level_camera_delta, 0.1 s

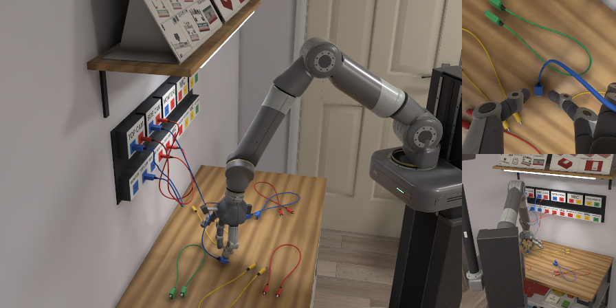R -16 1012 1461, -18 98 -8, -33 2 94, 34, tips 0 -29 176, 30 125 157, 0 28 178, -30 125 157. Base. Camera 1852, 0 42 91, 100 -1 0

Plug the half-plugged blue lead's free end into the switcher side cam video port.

R499514500499499498501t500500500i500500500m500500500r500500500 B500500500
